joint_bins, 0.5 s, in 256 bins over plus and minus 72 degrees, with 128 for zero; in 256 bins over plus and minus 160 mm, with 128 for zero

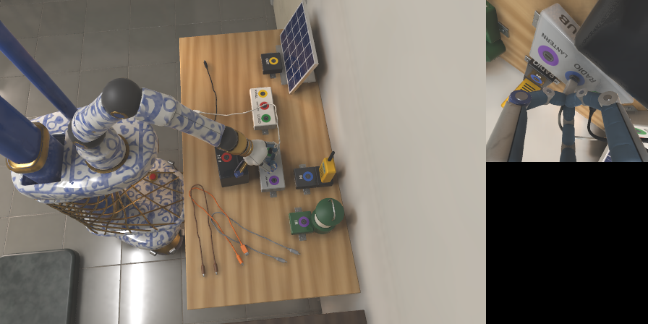R joints 21 33 12 109 16 1 -130, 646 -96 872, 61 -3 -79, -14 98 -14, 0, tips 0 -9 132, 4 2 131, -7 7 133. Torso joints 476. Base. Camera 519 -564 2034, 2 38 -93, 100 -10 -2

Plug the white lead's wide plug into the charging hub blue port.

117 129 117 127 128 131 130 4 128 128 128 128 128 128 127 128 129 128 128 128 128
